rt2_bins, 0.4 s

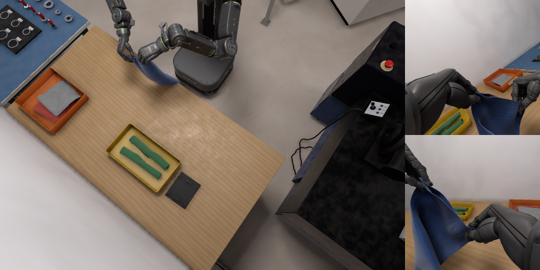R 632 -5 1014, 14 74 -65, 99 -9 12, 0, tips 13 34 105, 18 41 105, 3 41 106, -11 38 103, -23 40 92. L 643 84 1116, 28 -45 -85, -85 29 -44, 0, tips 14 -34 105, 19 -45 106, 3 -39 106, -10 -38 102, -24 -40 92. Base. Camera 1031 669 2095, -24 -16 -96, -55 83 0

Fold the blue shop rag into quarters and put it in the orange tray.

0 122 104 172 101 113 131 254 128 128 128 128 128 128 128 128 128 128 128 128 128 128 128 116 115 158 127 126 132 255 128 128 128 128 128 128 128 128 128 128 128 128 128 128 128 128 128 128
